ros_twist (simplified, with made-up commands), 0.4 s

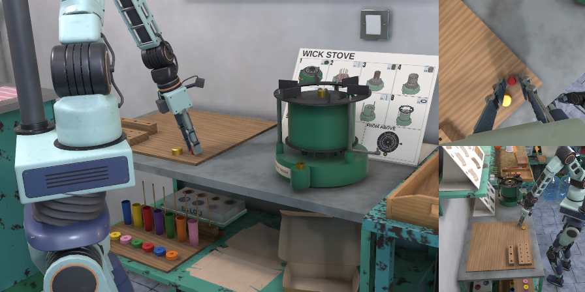R 334 346 896, 30 3 -95, 11 -99 0, 35. Base. Camera -43 -1182 1408, 27 91 -31, 95 -30 -5

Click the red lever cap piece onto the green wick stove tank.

twist: {linear: {x: 0.000, y: 0.000, z: -0.001}, angular: {x: 0.02, y: 0.01, z: 0.00}}
gripper: {position: 0.000}
cmd_vel: {linear: {x: 0.000, y: 0.000}, angular: {z: 0.000}}
